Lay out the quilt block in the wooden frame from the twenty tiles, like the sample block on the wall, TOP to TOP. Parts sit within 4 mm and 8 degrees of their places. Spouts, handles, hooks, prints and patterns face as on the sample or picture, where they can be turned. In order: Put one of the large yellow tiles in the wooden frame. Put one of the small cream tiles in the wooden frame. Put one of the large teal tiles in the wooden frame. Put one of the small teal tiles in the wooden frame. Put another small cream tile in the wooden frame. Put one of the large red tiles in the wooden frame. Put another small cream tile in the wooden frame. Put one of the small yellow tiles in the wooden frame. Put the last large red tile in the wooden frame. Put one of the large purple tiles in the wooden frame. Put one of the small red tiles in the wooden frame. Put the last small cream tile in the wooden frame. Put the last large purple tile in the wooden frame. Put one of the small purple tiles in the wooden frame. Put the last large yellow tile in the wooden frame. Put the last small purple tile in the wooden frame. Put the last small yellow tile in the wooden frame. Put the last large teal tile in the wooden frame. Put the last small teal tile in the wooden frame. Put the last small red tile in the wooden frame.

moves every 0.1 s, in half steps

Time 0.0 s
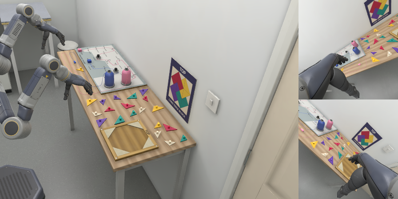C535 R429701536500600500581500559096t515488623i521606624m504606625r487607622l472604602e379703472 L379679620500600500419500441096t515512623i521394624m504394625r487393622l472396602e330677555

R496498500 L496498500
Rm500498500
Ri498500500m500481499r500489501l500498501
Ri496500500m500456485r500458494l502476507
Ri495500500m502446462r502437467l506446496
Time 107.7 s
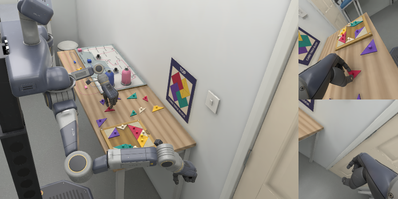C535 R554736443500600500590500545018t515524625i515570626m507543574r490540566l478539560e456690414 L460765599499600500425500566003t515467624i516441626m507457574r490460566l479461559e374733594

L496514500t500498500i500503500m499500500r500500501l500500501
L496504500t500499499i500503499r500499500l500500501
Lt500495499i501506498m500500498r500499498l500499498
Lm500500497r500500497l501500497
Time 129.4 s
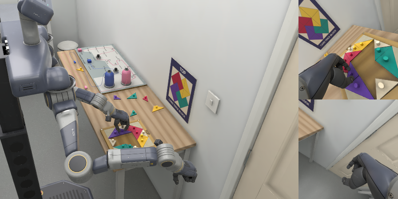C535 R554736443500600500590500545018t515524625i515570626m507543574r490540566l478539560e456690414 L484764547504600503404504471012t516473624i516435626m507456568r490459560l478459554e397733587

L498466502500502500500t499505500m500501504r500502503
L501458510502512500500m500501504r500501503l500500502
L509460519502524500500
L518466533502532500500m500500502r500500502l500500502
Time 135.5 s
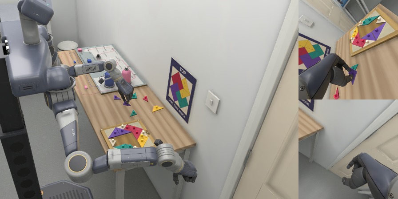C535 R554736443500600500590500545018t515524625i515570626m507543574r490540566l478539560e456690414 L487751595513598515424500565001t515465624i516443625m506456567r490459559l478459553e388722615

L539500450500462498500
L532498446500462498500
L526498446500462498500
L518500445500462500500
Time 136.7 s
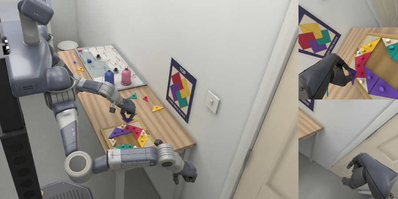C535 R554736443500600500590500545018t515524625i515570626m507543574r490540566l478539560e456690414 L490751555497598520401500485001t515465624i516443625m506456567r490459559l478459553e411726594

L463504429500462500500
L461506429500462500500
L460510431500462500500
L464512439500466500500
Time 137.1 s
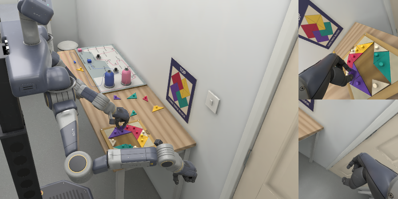C535 R554736443500600500590500545018t515524625i515570626m507543574r490540566l478539560e456690414 L482753539492598519409500458001t515465624i516443625m506456567r490459559l478459553e418725583

L469516452500472500500
L478518470500478500500
L487516485500486500500
L492510493500492500500
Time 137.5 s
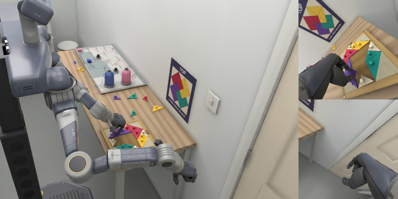C535 R554736443500600500590500545018t515524625i515570626m507543574r490540566l478539560e456690414 L478757533489598518416501445001t515465624i516443625m506456567r490459559l478459553e421725575

L496502500
hold
hold
L498514502498498500500
L498528502496498502500
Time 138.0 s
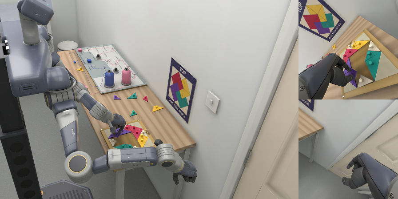C535 R554736443500600500590500545018t515524625i515570626m507543574r490540566l478539560e456690414 L478758533489598517417500444001t515465624i516443625m506456567r490459559l478459553e420725575

L498532502498498502500e496502504
L496526502
L490516501
L484506499
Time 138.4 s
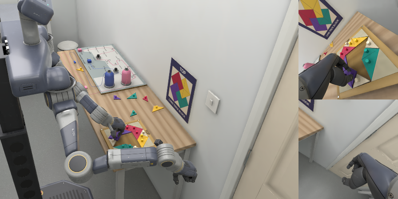C535 R554736443500600500590500545018t515524625i515570626m507543574r490540566l478539560e456690414 L477764533487598516418499443001t515465624i516443625m506456567r490459559l478459553e419726575

L486500499
hold
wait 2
Lt500497499i500503499
L498500500t500501500i500501500
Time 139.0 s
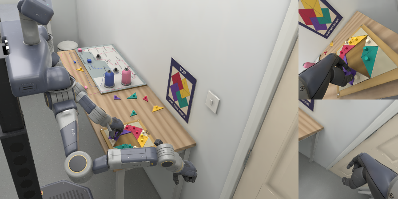C535 R554736443500600500590500545018t515524625i515570626m507543574r490540566l478539560e456690414 L476764533488598516418499443002t515466624i516442625m506456567r490459559l478459553e418726575

Lt500502500i500498500
L498500502t500502500i500497500
Lt500503500i499496500
L498496502t500507500i499492500m500500502r500500502l500500501
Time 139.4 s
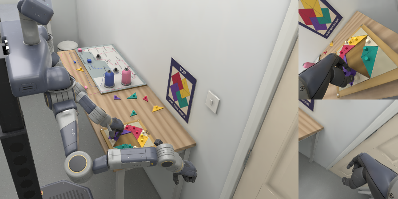C535 R554736443500600500590500545018t515524625i515570626m507543574r490540566l478539560e456690414 L476764533488598516418499443007t515469624i515439625m506456567r490459559l478459553e418726575

L496482500t500508500i499491500r500501504l500501504
L498464504m500499503r500501505
L509450517498502498500m500500502l501501504
L524446536496502496500m500500502r500500502
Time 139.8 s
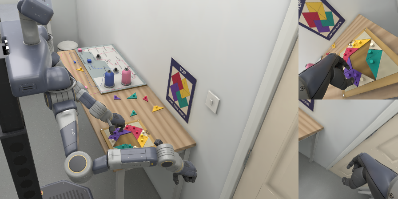C535 R554736443500600500590500545018t515524625i515570626m507543574r490540566l478539560e456690414 L478756535489598515417499444018t515476624i515431625m506456570r490460565l479461558e419725576

L540456559496502496500m500500502r500500502
L553472578496504498500m500500502l500500501
L561486584494504498500m500500502e501492546
L562494586494504496500m500500502e499492546
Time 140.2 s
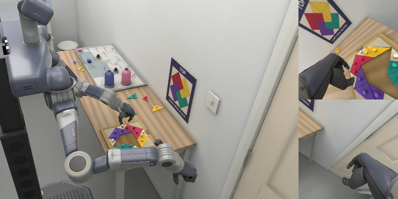C535 R554736443500600500590500545018t515524625i515570626m507543574r490540566l478539560e456690414 L490751552491599512416499446018t515476624i515430625m506456572r490460566l479461559e420724584

L560498586496504496500e497492540
L561498584496504496500m500500501
L561498584494504496500m500501501
L560498586494504496500
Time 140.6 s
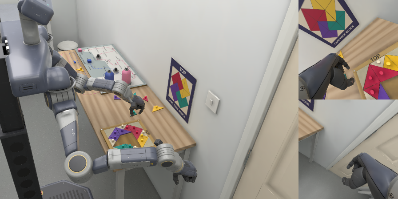C535 R554736443500600500590500545018t515524625i515570626m507543574r490540566l478539560e456690414 L504751570494599508414499449018t515476624i515430625m506456574r490460566l479461559e419722592

L560498586494504494500
L560498586494504494500
L560500586496504496500e520472529
L561500584496504496500e524466528
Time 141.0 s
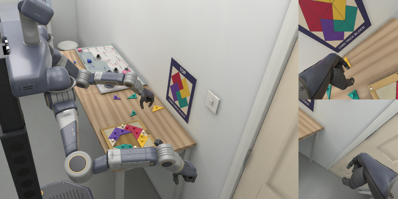C535 R554736443500600500590500545018t515524625i515570626m507543574r490540566l478539560e456690414 L518751589496600505413499452018t515476624i515430625m506457574r490460566l479461559e422717598

L561504584494504496500e527466522
L559510582494504496500e529464516
L551518574496504496500
L542526559496504496500
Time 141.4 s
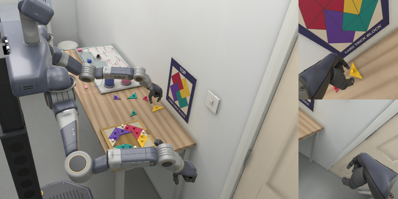C535 R554736443500600500590500545018t515524625i515570626m507543574r490540566l478539560e456690414 L531754606499600501411499454018t515476624i515430625m506457574r490460566l479461559e428710602

L526530536496502496500
L511530517
L504518506
hold
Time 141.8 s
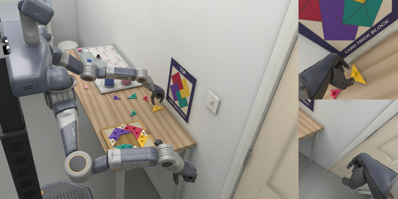C535 R554736443500600500590500545018t515524625i515570626m507543574r490540566l478539560e456690414 L534759610500600500411500455018t515476624i515430625m506457574r490460566l479461559e431708601

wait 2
L496500500
hold
L496500500
L496500498
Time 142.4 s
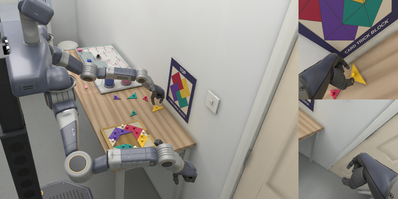C535 R554736443500600500590500545018t515524625i515570626m507543574r490540566l478539560e456690414 L534760609500600500411500455018t515476624i515430625m506457574r490460566l479461559e431708601

hold
L496498500
hold
hold
L498512502500502500500t500491500i500509500
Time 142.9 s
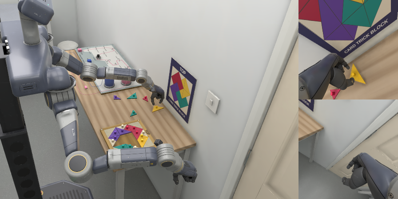C535 R554736443500600500590500545018t515524625i515570626m507543574r490540566l478539560e456690414 L534760609500600500411500455018t515476624i515430625m506457574r490460566l479461559e430708601

L498526504t500488500i501512500
L498530504t500495500i500505500
L498524502t501494498i501506498m500500499r500500498l500500499
L496512500t500497500i500503500m500500501r499500500l500500501
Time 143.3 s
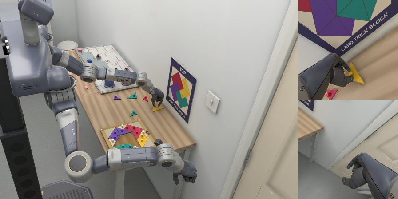C535 R554736443500600500590500545018t515524625i515570626m507543574r490540566l478539560e456690414 L534765610500600500410500456003t515467624i516440625m506457574r490460566l479461559e431708600

Lt500498500i500503500m500499500l501500500
L496500502t501497499i501505499m500500498r500499498l500500498
Li501505498m500500497r500500497l501500497
Lt500494498i501507498m500500497r500500497
